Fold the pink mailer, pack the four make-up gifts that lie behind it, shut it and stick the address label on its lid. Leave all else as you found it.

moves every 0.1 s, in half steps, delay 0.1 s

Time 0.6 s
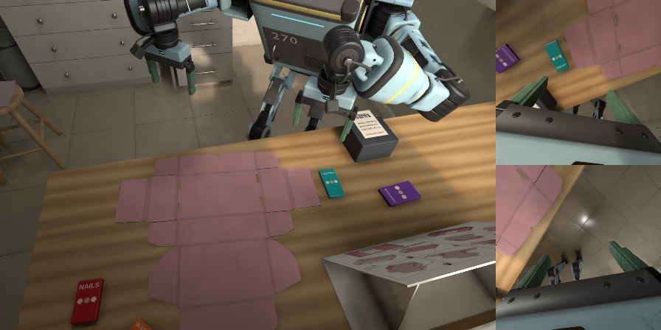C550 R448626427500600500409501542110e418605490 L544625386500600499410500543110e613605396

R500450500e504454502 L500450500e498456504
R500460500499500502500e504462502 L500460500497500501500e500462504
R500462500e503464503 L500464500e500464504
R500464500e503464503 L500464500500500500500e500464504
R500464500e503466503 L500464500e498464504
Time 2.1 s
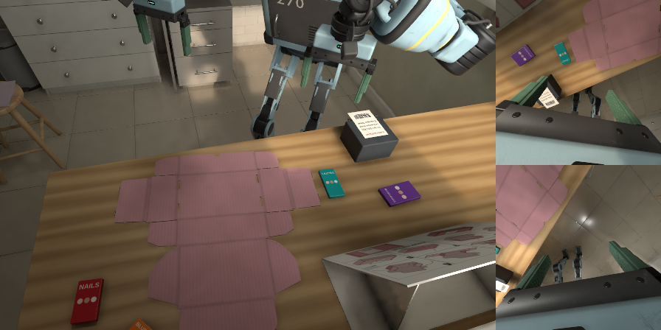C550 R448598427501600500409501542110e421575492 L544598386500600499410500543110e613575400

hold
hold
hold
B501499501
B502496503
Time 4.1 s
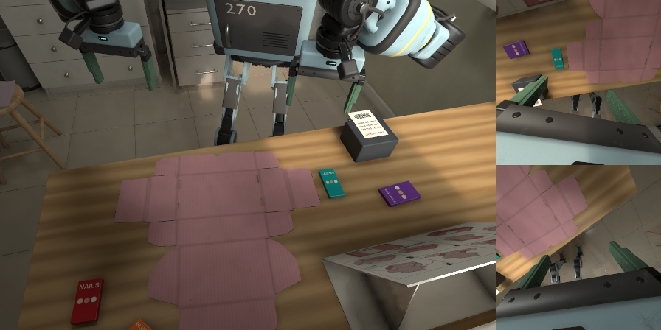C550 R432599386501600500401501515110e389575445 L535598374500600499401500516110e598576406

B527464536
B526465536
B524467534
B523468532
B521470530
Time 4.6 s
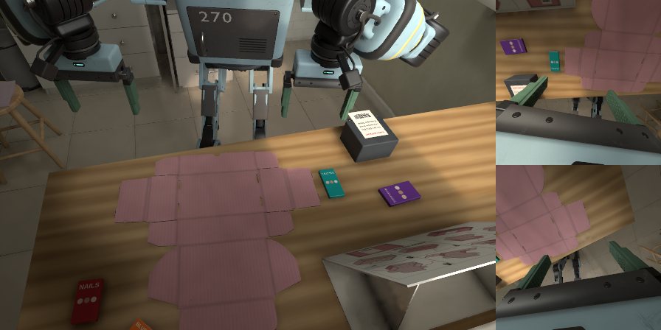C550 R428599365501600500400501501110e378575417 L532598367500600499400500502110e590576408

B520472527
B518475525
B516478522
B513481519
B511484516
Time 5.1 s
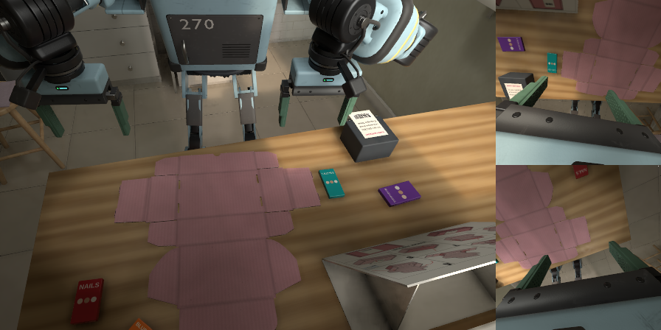C550 R427599350501600500400501491110e372575395 L531598361500600499400500493110e584576408

B508488512
B506492508
B503496504
hold
hold
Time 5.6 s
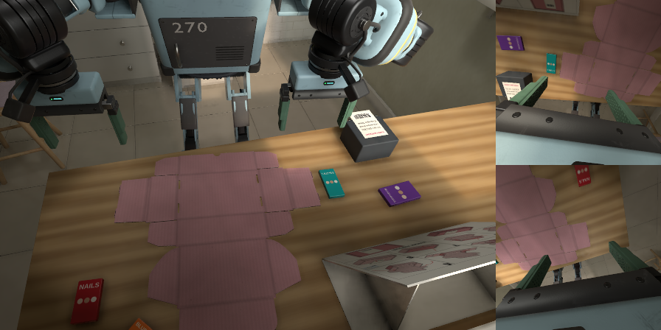C550 R427599344501600500401501488110e370575386 L530598360500600499401500489110e581576408

hold
hold
hold
R506544492500500500478e492500503 L503544488500500500478e510498507
R513588484500500500460e489498506 L507588477500500500460e519496512
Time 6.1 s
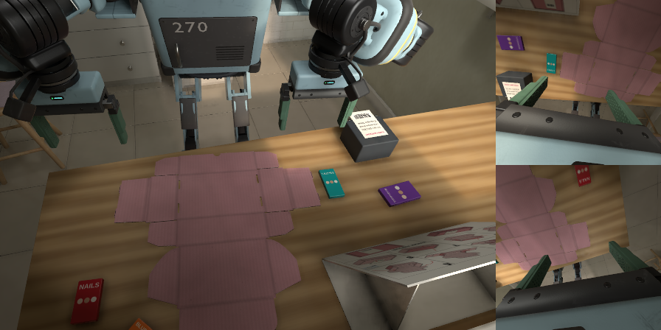C550 R428599344501600500401501488110e370575387 L531598360500600499401500489110e581576408

R515602480500500500460e494500504 L510604472500498500460e515498511
R515598480500500500460e504514500 L510600472500498500460e504514506
R514602482500500500462e512534497 L508602475500500500467e497534503
R515602480500500500460e519542497 L506602474500500500460
R515602480500500500469 L509600473500500500474
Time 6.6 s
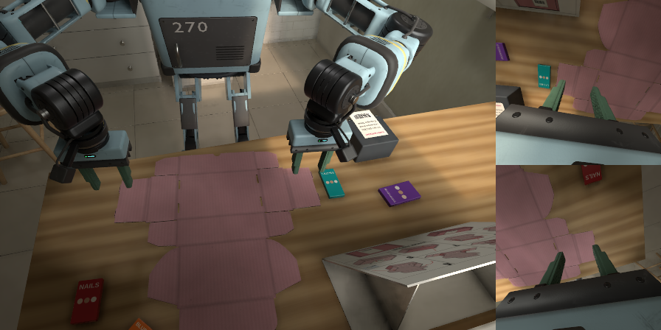C550 R432628339500600501401500488046e371579387 L533628352500600500401500489041e583579410

R515600480498500499462 L509600473500500500466
R516600483 L506600474
R513590484 L506590476
R508556491 L504558484
R504520495 L502522494
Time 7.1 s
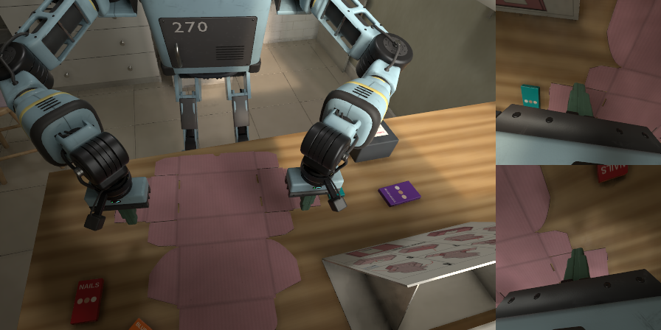C550 R436654335500600500401500488000e378591386 L535654345500600501401500489000e578591409

R501502498
hold
hold
hold
R502538501 L495536502
R504574502e516526503 L490568504
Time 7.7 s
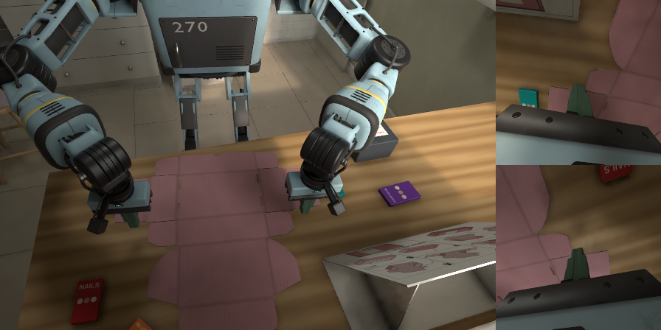C550 R436655334501600500401500488000e379593386 L535655345500600500401500489000e577592409

R506568502 L490564504
R507536499500500500500 L496536498
R508518501 L494518500
R510506502 L489506500
R512502503 L487502499
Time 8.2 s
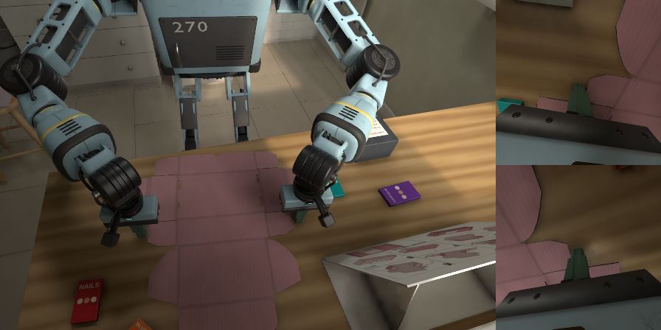C550 R438668334500600500401500488000e383598387 L533667345500600501401500489000e573598409

R514502502 L490500498e498494495
R511498500 L492496499
R511490500 L492488499
R513478501 L490476498
R514468502 L486468498
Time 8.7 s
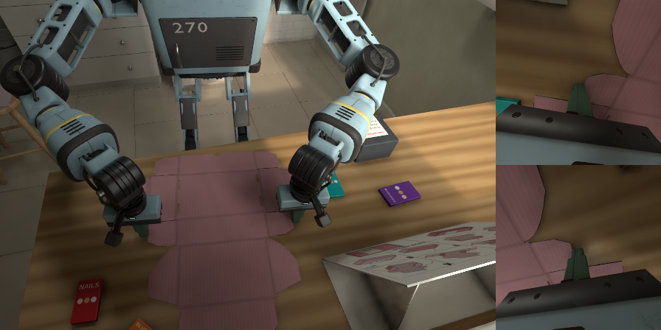C550 R439668335499600500401499488000e384598386 L532666345501600501401501488000e573597408

R518466503 L481466499
R521468502 L478470500
R524472504 L475474498
R523478503 L477480499
R502492501 L497492501
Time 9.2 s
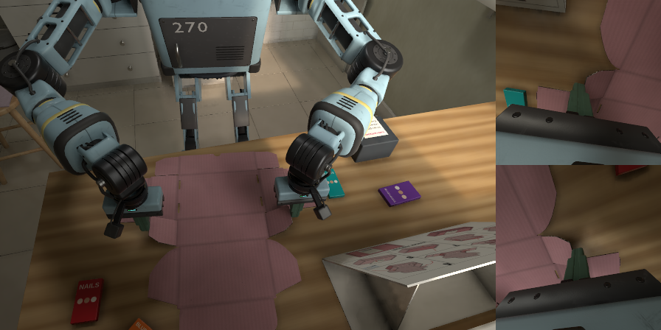C550 R442659335499600500401499488000e384595385 L529658345502600501401502488000e573594406

R479510498 L521510502
R473542497e485510509 L527542503
R481562499 L518564503
R500546500 L500546500
R515512500 L484510497
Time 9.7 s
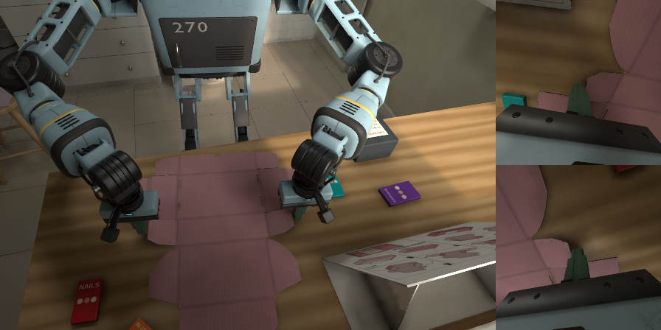C550 R438666335500600500401500488000e382597387 L532665346500600501401501489000e574597408

R519482501 L482482497
R521470502 L479472498
R527466503 L473468497
R531470504 L467468497e491482490
R537474505 L462472497
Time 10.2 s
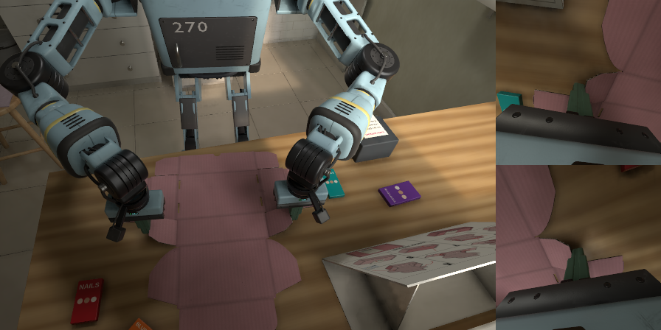C550 R442662335500600500401500488000e385596385 L529661345501600501401501489000e572596407

R542478505 L458478497
R543484505 L456486497499500502500
R542488505 L458488495
R540492504500500496500 L461490494498500504500
R540498504499500491500 L461496494499500508500
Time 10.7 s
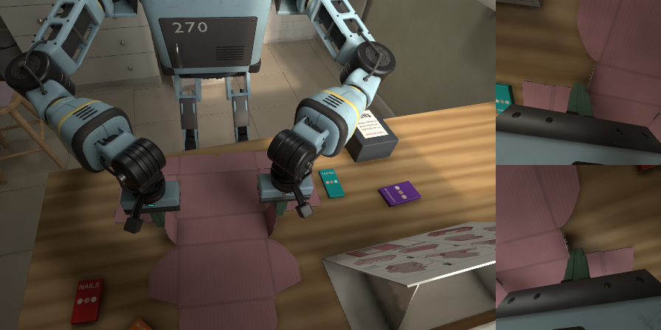C550 R452657336500600500401500488000e391594383 L519656344500600500401500489000e567593403

R540506504501500487500 L462506497498500514500
R539514506503500484500 L460514496499500519500
R535522504502500479500e502516505 L465522496498500521500
R532528502501500481500 L468526498499500519500
R524530504502500486500 L475530498499500513500
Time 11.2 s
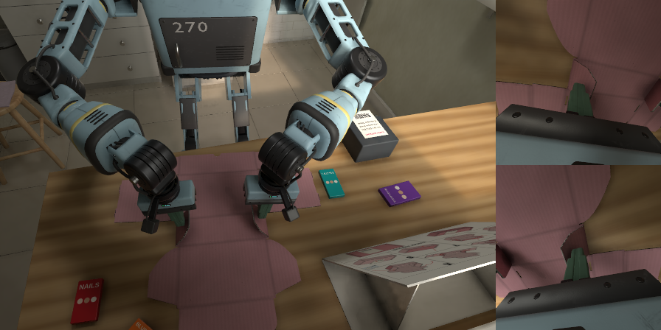C550 R463659337513599502402514488000e394597384 L508658342486599499402486489000e563597403

R519530501501500492500 L479530498499500508500
R513528501 L487528499
R506522500 L494522500
R502512501 L497514501
hold
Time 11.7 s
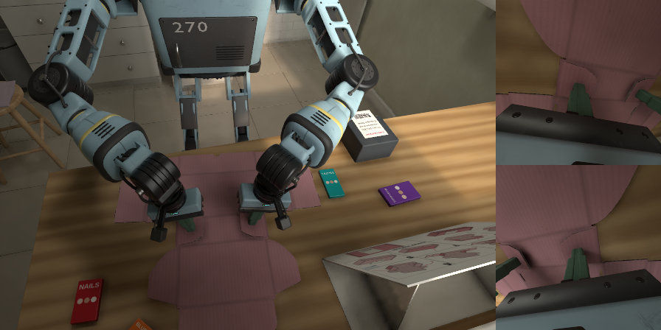C550 R467666338520598503403521488000e397601385 L503665342479598498403479489000e560602404

hold
R496492500 L506490502e510488498
R489476500 L512474503501500498500
R476462496498500510500 L525460502500500489500
R463458495498500521500 L535458504501500481500
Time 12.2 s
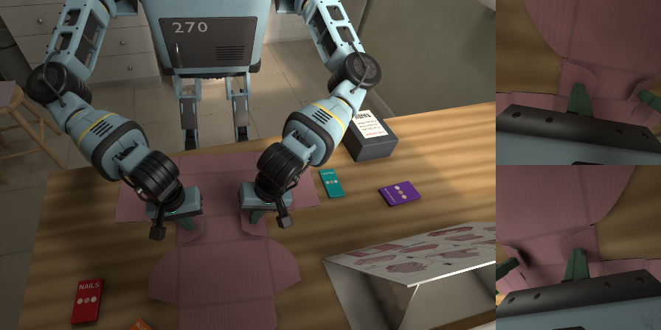C550 R467665338520598503403520488000e395601385 L504664342480598498403480489000e562600404

R454466496498500525500 L546466504504500476500
R446476495498500525500 L557478504505500474500
R440488492497500516500 L559488503503500484500
R441494501500500506500e456486505 L557494513500500494500
R448500545501500503500 L542498555
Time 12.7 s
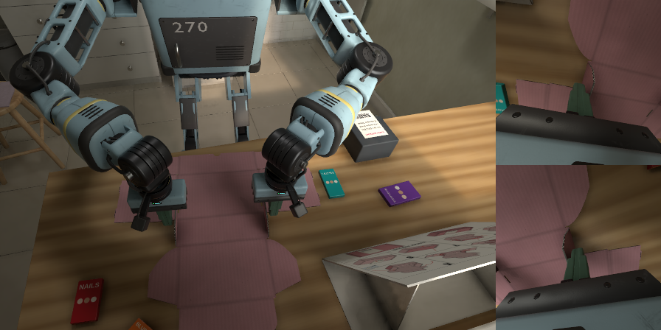C550 R453656336501600500401501488000e391594383 L518655344499600500401499489000e566593403

R456500590 L526502598e576502545
R458502610 L517502618
R459502613 L517500620
R459502613 L517502620
R461502614e432498543 L516502617503500499500
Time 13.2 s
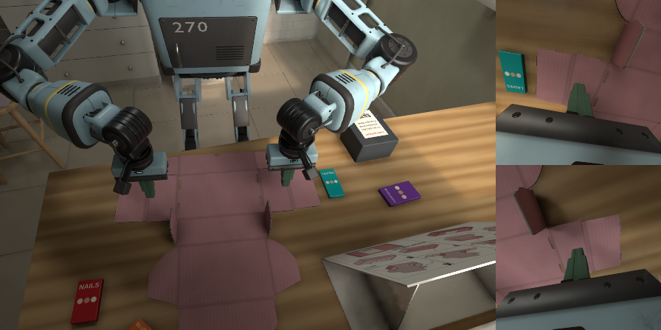C550 R441656355500600500401500488000e370595392 L525655365500600499401500489000e586594416

R461502612e438494543 L516502617
R464502602e447498543 L515502608
R477502564 L508502569
R493502523 L502500525
hold
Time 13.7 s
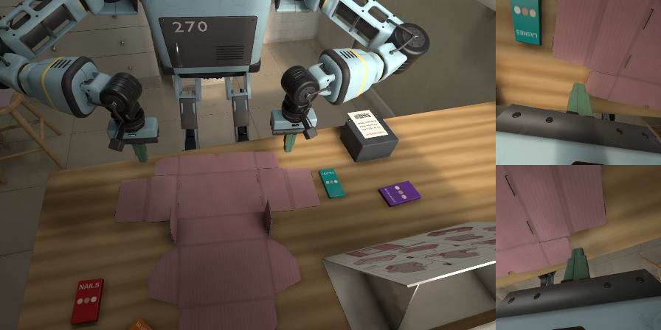C550 R430656385500600500401500488000e354595402 L529655396500600499401500489000e598595430

R500500500500500500500
hold
hold
R504534502 L494534498
R506562500 L489566495
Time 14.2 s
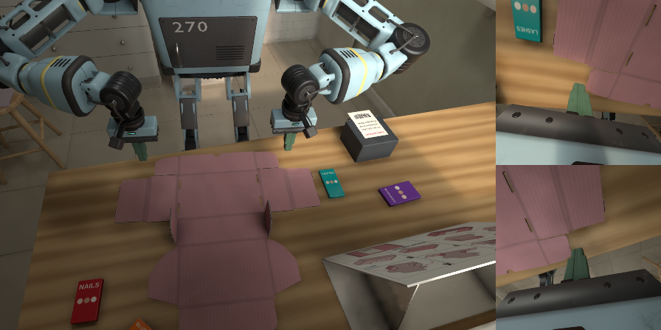C550 R429656385500600500401500488000e354595403 L529655397500600500401500489000e598595430

R506556500 L490560498e487524495
R506536500 L494536500
R507518503 L493518501
R510506502 L489506500
R511502500 L490502498
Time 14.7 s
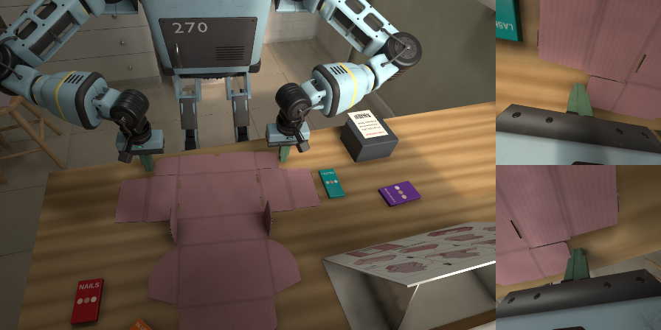C550 R431668386500600500401500488000e357601403 L527667396500600500401500489000e595600429

R511500500 L490500498
R506494500 L492494499
R508488501 L492488499
R510478502 L489476500
R514468502 L487468499
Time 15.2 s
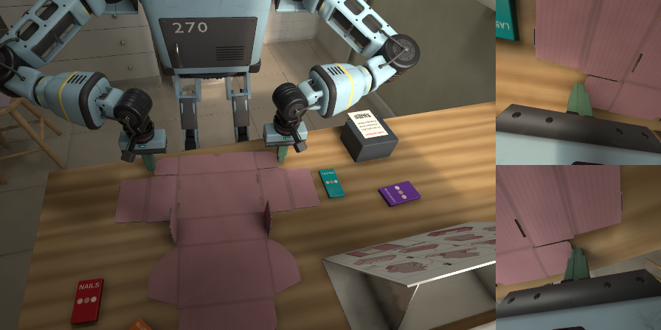C550 R433667386499600500401499488000e358601402 L525666396501600500401501489000e594600428

R517466501e508484486 L484468497
R519468501 L479470498
R523472503 L477472499
R518480503 L481478499
R497492501 L500492500
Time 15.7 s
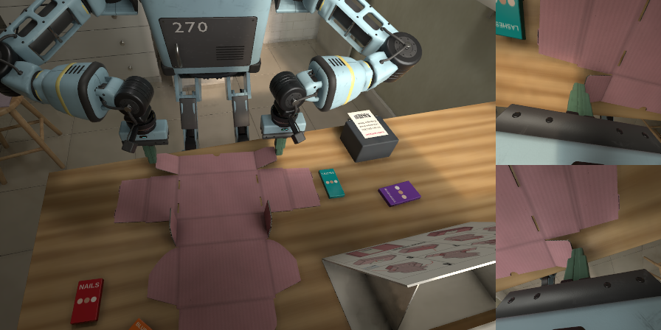C550 R436658386499600500401499488000e360598399 L523658396502600500401502488000e592598425

R477510497 L523510503
R473540497 L527540503
R483564499 L518564503e507516520
R500546500 L500546500
R515510500 L486510498
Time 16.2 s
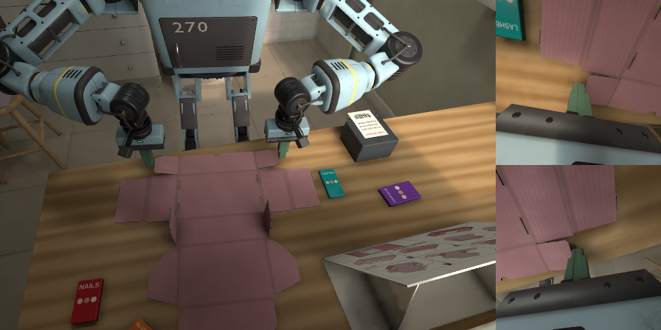C550 R432666386500600500401500488000e357600403 L526665396500600500401500489000e595600429

R519486501 L481486499
R521472502 L479470498
R527466503 L473466497
R531468504 L468470498
R537474505 L462474497
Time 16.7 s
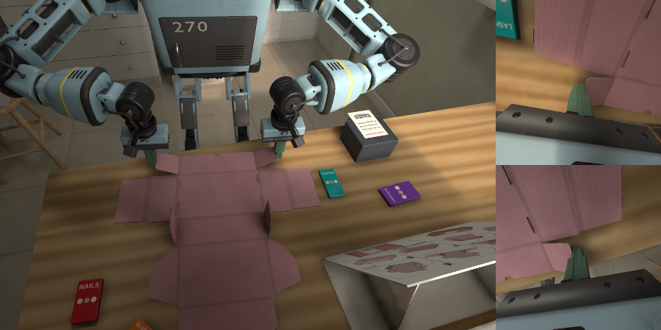C550 R436662386499600500401499488000e360600400 L523661396501600500401501489000e592599426

R542478505 L458478495
R545484506e534500475 L456484497
R542488505 L461486494
R540492504500500496500 L461490494498500504500
R538498503501500492500 L460498496499500508500e482502486
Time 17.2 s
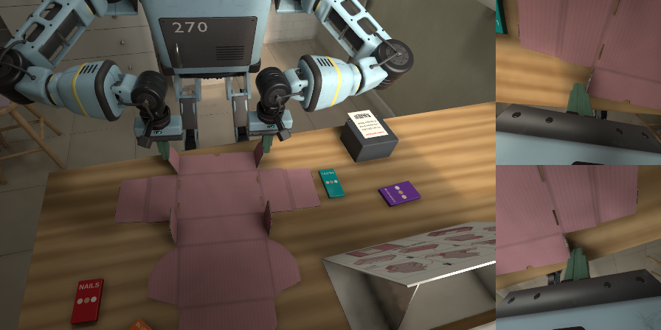C550 R446656388500600500401500488000e368600394 L512655395500600500401500489000e585600419

R538506503502500486500 L460506496498500514500
R540512504501500481500 L462512497499500519500
R537520505501500481500 L464520498498500521500
R531526504501500481500 L467526497498500521500
R524530504502500486500 L475530498498500514500
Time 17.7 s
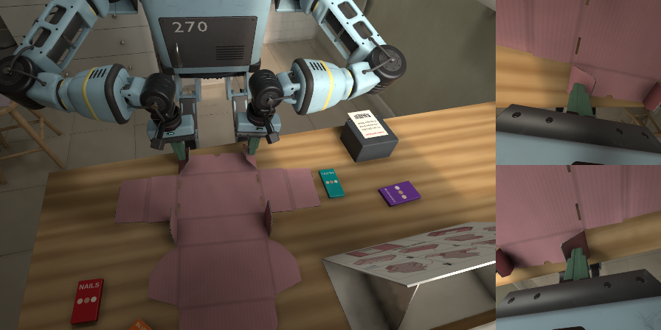C550 R455658389511599502401512488000e372604395 L503657394489599499401489489000e582603418

R519532501501500492500 L481532499499500508500
R513528501 L487528499
R506522500 L494522500
R502512501 L498512499
hold
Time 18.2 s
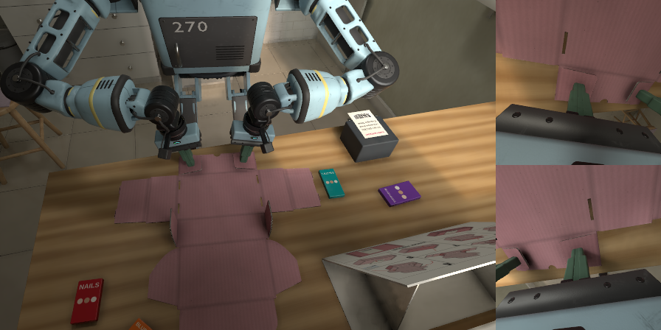C550 R461666389520598503403521488000e373609397 L497665393479598498403479489000e581608420

R500504500 L500504500
hold
hold
R496488500 L504488500
R489474500 L513472501501500498500
R476462496498500510500 L525462502502500490500
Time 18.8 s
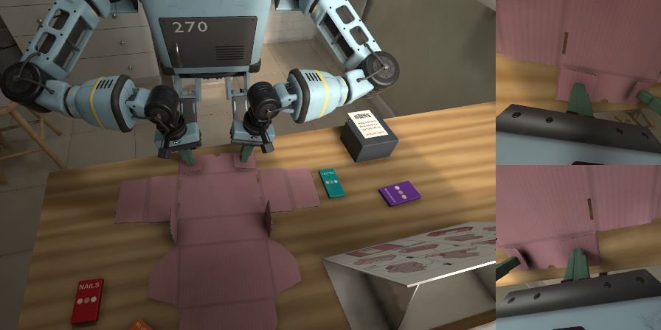C550 R460664389520598503403521488000e372609397 L498663393480598498403479489000e581608420

R462458497499500519500e497466481 L535458504501500481500
R455464494498500525500e500464480 L546466504502500475500e504466480
R446476495497500527500e497470488 L554478505503500473500
R441488495499500519500 L560488506503500482500
R442486493499498508514 L556488506499500493525
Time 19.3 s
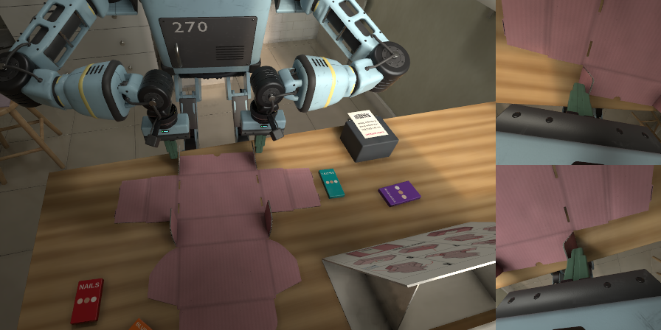C550 R448655388502600500401502488000e371601393 L510655394498600500401498489000e583600417

R466448492499492502507 L526454506491500496500
R494410489497484501516 L491424507477500497539
R509430480493464506500 L463452510459500494500
R516470472492444509528 L451496514448500493500
R517492466492436509500e527478477 L463508510464500498500
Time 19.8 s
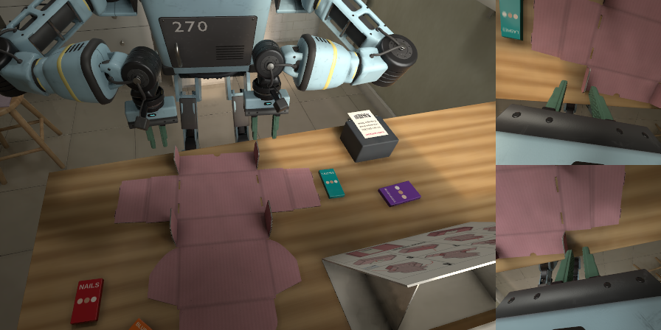C550 R443641384498600496406497467025e367592392 L510644397503597477401501489042e586596417

R517496464490436509515e522476479
R517496464490436509500 L500500500498500499500e500494496
R517494466490436509515 L500500500
R515496465490436509500
R517496466490436509516
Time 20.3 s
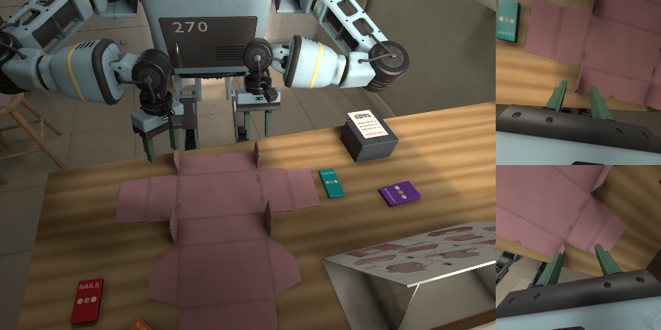C550 R448640374496599484443484419062e373586387 L507645398504594466401500489042e581598414

R517496466490436509500
R517496466490436509515
R516496468490436509500
R513496469491442507500
R509498480494464504500e499486497
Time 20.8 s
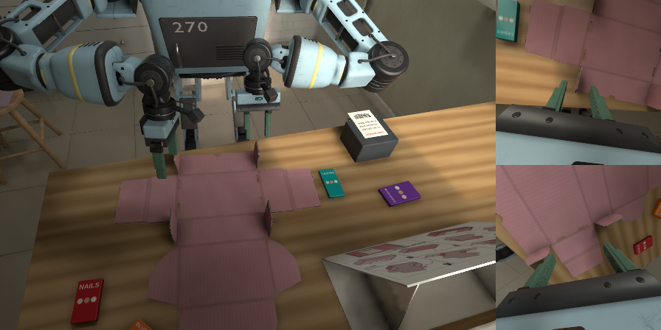C550 R453639365502596473501473404091e375583386 L507645398504594466401500489042e581599414

R503500493497486501500
hold
hold
hold
R503500499500500500500 L499528497479500498500
R507500499500498500500 L499554497462500497500
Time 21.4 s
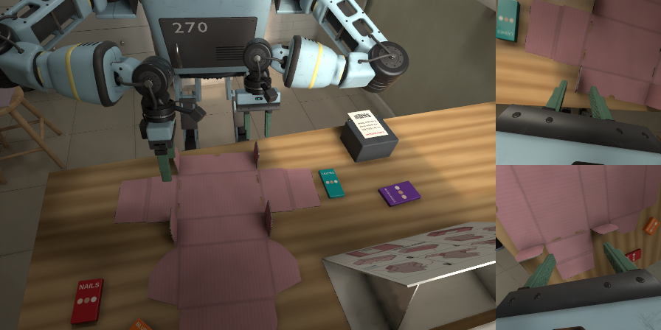C550 R454639363504596471512471405091e374581385 L507645398504594466401500489042e581599414

L497550501465500496500
L497534501475500498460
L499518502486500498460
L500506500496500500462
L500502500500500500500
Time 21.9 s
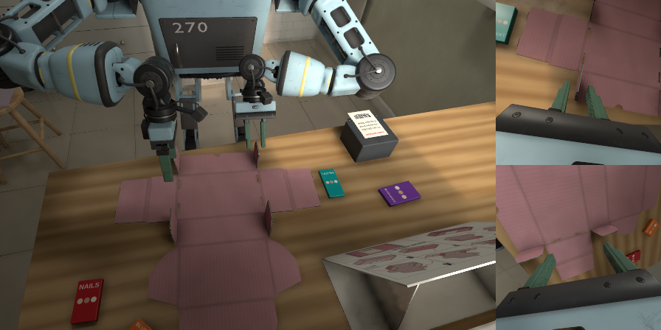C550 R455639363504596471513471405091e375581385 L506655397507582443401500488024e579608418

hold
hold
L500500500504500500500
L501496492519500501500e509478493
L502492486535500504500e515464491
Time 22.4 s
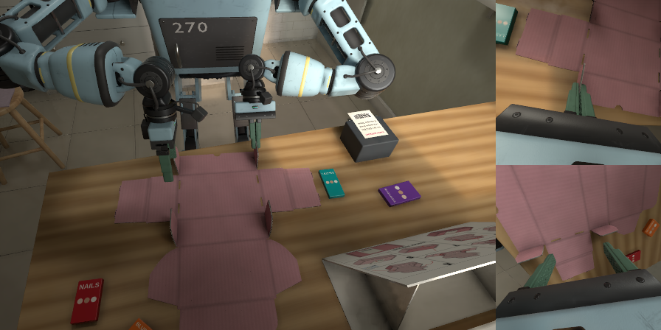C550 R455639363504596471513471405091e375581385 L506655397507583444401500488002e579608418

R501500498 L503490482542500505500e515464491
L504492480543498505500e510470491
L503492477546498504500
L504494476546500504500
L502496475545500506500
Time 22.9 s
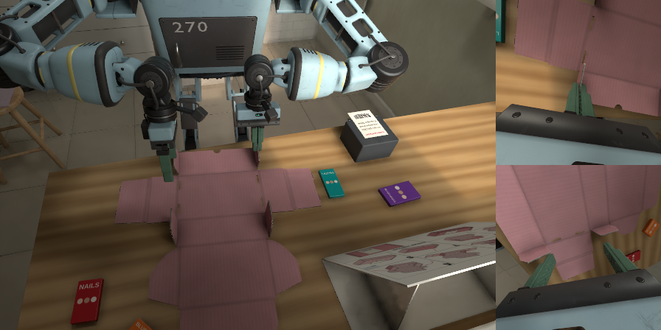C550 R455638363504596471513471405091e375581385 L507652392503597478401500489002e581599415

L502498475543498505500
L501502477543498505500
L502504475544500503500
L502508475544500503500
L504510476542500505500
